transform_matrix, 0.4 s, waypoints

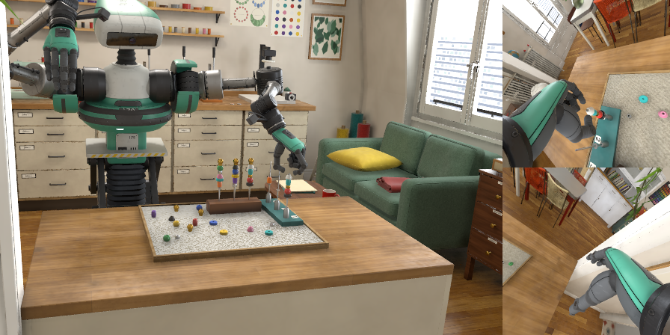R 575 -176 424, 0 0 -100, 100 0 0, 96, tips 15 -12 123, 21 106 124, 4 106 125, -13 107 122, -28 104 102. L 540 433 163, -2 2 -100, -74 -67 0, 14, tips 17 -26 106, 17 -68 108, 7 -43 74, -10 -40 66, -22 -39 59. Base. Camera 1923 -144 563, -92 30 -25, 30 95 5
right matrix: 0.002 1.000 -0.001 0.575 1.000 -0.002 -0.003 -0.176 -0.003 -0.001 -1.000 0.424; gripper: 0.096; thumb: 0.015 -0.012 0.123; index: 0.021 0.106 0.124; middle: 0.004 0.106 0.125; ring: -0.013 0.107 0.122; little: -0.028 0.104 0.102
left matrix: 0.673 -0.740 -0.017 0.540 -0.739 -0.673 0.018 0.433 -0.025 0.001 -1.000 0.163; gripper: 0.014; thumb: 0.017 -0.026 0.106; index: 0.017 -0.068 0.108; middle: 0.007 -0.043 0.074; ring: -0.010 -0.040 0.066; little: -0.022 -0.039 0.059
base: 0.000 0.000 0.000

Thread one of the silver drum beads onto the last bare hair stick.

right matrix: 0.002 1.000 -0.003 0.575 1.000 -0.002 -0.002 -0.176 -0.002 -0.003 -1.000 0.424
left matrix: 0.408 -0.905 -0.120 0.562 -0.866 -0.425 0.263 0.394 -0.289 -0.004 -0.957 0.138; gripper: 0.011; thumb: 0.017 -0.027 0.105; index: 0.017 -0.067 0.107; middle: 0.006 -0.043 0.074; ring: -0.010 -0.041 0.066; little: -0.021 -0.039 0.060
